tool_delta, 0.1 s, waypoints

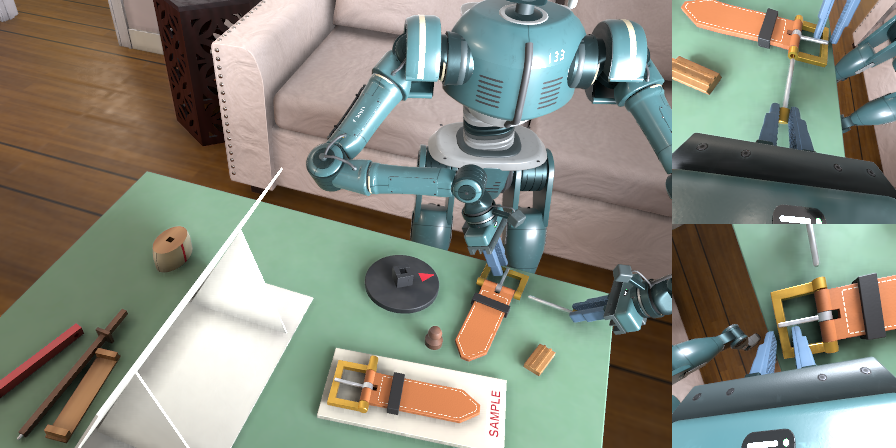R 348 963 924, 40 89 -21, -47 0 -88, 23. L 477 955 789, -64 68 35, 48 0 88, 15. Base. Camera 979, 0 67 74, 100 0 0

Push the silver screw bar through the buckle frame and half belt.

R500500500501499500477 L500500500500500500485 B500500500
